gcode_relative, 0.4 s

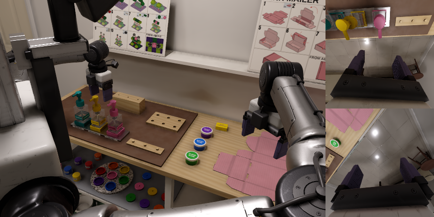R 560 -187 326, 0 0 -100, 0 -100 0, 94. L 322 403 252, -1 0 -100, 36 -93 0, 70. Base. Camera 70 -513 728, 44 74 -51, 87 -50 1

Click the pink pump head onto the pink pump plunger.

T2 G91 G1 X-25.7 Y-14.3 Z17.2 A0.2 B-0.4 C0.0 S70.2
